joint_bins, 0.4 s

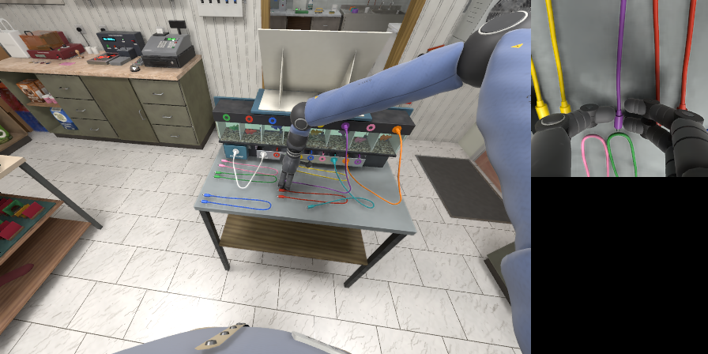R joints 103 17 -127 98 -50 7 0, 768 -6 4, 2 10 -99, -98 18 0, 11, tips 0 -17 159, 15 16 160, -15 16 160. Torso joints 741. Base. Camera 137 6 706, 68 9 -73, 13 -99 0

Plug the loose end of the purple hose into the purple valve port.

128 128 128 128 128 128 128 10 128 128 128 128 123 128 128 128 128 128 128 128 128
